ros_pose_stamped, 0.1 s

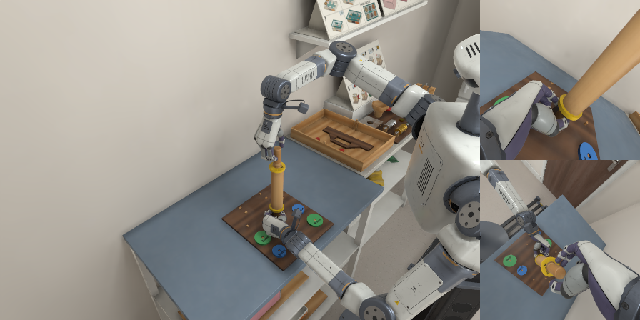R 531 -145 361, -23 -38 -90, 46 77 -44, 38, tips 15 21 124, 24 73 125, 6 73 125, -10 40 66, -22 39 60. L 532 -138 67, -6 -92 -38, -100 7 0, 11, tips 15 -27 124, 15 -61 125, 7 -45 63, -10 -42 56, -22 -41 51. Base. Camera 480 733 1009, 16 -77 -61, -99 -16 -5
right_pose: {position: {x: 0.5306, y: -0.1453, z: 0.3614}, orientation: {x: -0.259, y: -0.939, z: 0.219, w: 0.060}}
right_gripper: {position: 0.0375}
right_thumb: {thumb_x: 0.0151, thumb_y: 0.0206, thumb_z: 0.1242}
right_index: {index_x: 0.0238, index_y: 0.0729, index_z: 0.1251}
right_middle: {middle_x: 0.0058, middle_y: 0.0733, middle_z: 0.1252}
right_ring: {ring_x: -0.0099, ring_y: 0.0402, ring_z: 0.0660}
right_little: {little_x: -0.0216, little_y: 0.0389, little_z: 0.0597}
left_pose: {position: {x: 0.5316, y: -0.1385, z: 0.0672}, orientation: {x: 0.567, y: -0.606, z: 0.382, w: 0.407}}
left_gripper: {position: 0.0108}
left_thumb: {thumb_x: 0.0153, thumb_y: -0.0270, thumb_z: 0.1239}
left_index: {index_x: 0.0155, index_y: -0.0606, index_z: 0.1251}
left_middle: {middle_x: 0.0067, middle_y: -0.0449, middle_z: 0.0631}
left_ring: {ring_x: -0.0100, ring_y: -0.0424, ring_z: 0.0561}
left_little: {little_x: -0.0216, little_y: -0.0415, little_z: 0.0513}
base: {forward: 0.0000, left: 0.0000, turn_left: 0.000}

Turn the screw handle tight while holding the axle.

right_pose: {position: {x: 0.5306, y: -0.1456, z: 0.3614}, orientation: {x: 0.010, y: -0.974, z: 0.227, w: -0.003}}
right_thumb: {thumb_x: 0.0152, thumb_y: 0.0198, thumb_z: 0.1242}
right_index: {index_x: 0.0238, index_y: 0.0727, index_z: 0.1251}
right_middle: {middle_x: 0.0058, middle_y: 0.0732, middle_z: 0.1252}
right_ring: {ring_x: -0.0099, ring_y: 0.0410, ring_z: 0.0661}
right_little: {little_x: -0.0214, little_y: 0.0390, little_z: 0.0598}
left_pose: {position: {x: 0.5317, y: -0.1389, z: 0.0673}, orientation: {x: 0.567, y: -0.606, z: 0.382, w: 0.407}}
left_gripper: {position: 0.0000}
left_thumb: {thumb_x: 0.0207, thumb_y: -0.0630, thumb_z: 0.1088}
left_index: {index_x: 0.0226, index_y: -0.0275, index_z: 0.1081}
left_middle: {middle_x: 0.0066, middle_y: -0.0449, middle_z: 0.0630}
left_ring: {ring_x: -0.0101, ring_y: -0.0426, ring_z: 0.0557}
left_little: {little_x: -0.0211, little_y: -0.0415, little_z: 0.0513}
base: {forward: 0.0000, left: 0.0001, turn_left: 0.000}
